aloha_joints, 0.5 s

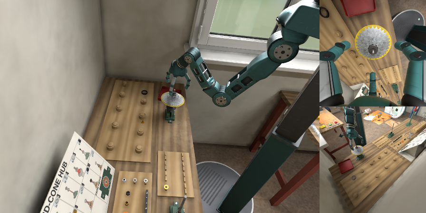R joints -21 19 119 -21 -102 -158, 473 108 233, 0 0 -100, -98 21 0, 117, tips 0 -68 153, 58 33 153, -57 33 153. Torso joints 728. Base. Camera -43 929 914, 45 -61 -66, -74 -66 11
[-0.363, 0.334, 2.080, -0.364, -1.780, -2.764, 0.79, 0.000, -0.068, 0.153, 0.058, 0.033, 0.153, -0.057, 0.033, 0.153, 0.728, 0.000, 0.000, 0.000]

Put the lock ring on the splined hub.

[-0.360, 0.367, 2.099, -0.367, -1.833, -2.786, 0.56, 0.000, -0.055, 0.152, 0.040, 0.023, 0.152, -0.038, 0.022, 0.152, 0.728, 0.000, 0.000, 0.000]
